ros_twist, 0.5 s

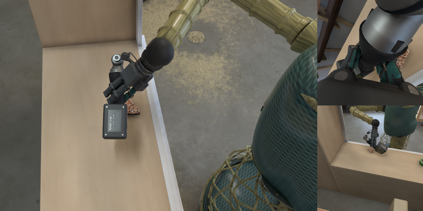R 627 286 907, 41 46 -79, -28 -76 -59, 44. Camera 144 818 1846, 30 -51 -81, -82 -57 5

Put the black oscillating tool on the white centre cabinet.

twist: {linear: {x: 0.132, y: 0.134, z: -0.082}, angular: {x: 0.01, y: -0.03, z: -0.05}}
gripper: {position: 0.034}
